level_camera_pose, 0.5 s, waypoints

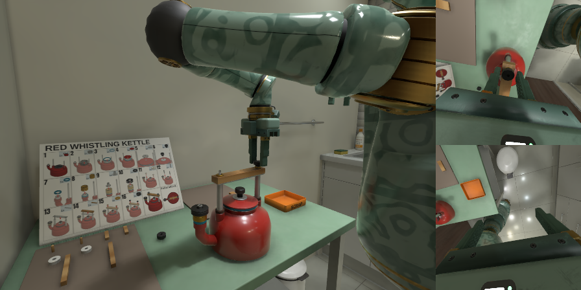R 499 -66 826, -2 100 2, 84 1 54, 110. L 116 120 556, 0 100 -1, 51 0 -86, 33. Base. Camera 345, 0 13 99, 100 0 0
R625484456498600502584501554110 L529530389500600499551500414033 B500500500

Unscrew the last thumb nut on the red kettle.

L529530389500600499444500417033
